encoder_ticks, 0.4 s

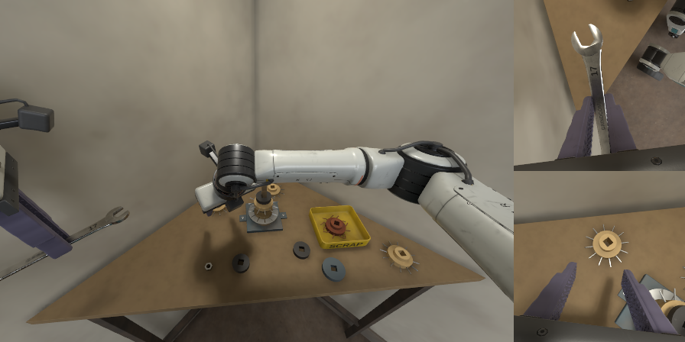R joints 82 16 -88 101 -123 77 61, 516 42 91, 45 21 -87, 43 -90 1, 65. L joints 138 64 -120 120 114 -93 -1, 359 290 221, 0 0 -100, -80 -60 0, 17. Torso joints 328. Base. Camera 155 -12 507, 76 -11 -64, -14 -99 0
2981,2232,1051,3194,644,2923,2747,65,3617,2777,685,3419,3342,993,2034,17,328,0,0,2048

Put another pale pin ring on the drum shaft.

2974,2122,1064,2899,706,2850,2571,65,3618,2777,686,3418,3343,992,2034,0,328,0,0,2048
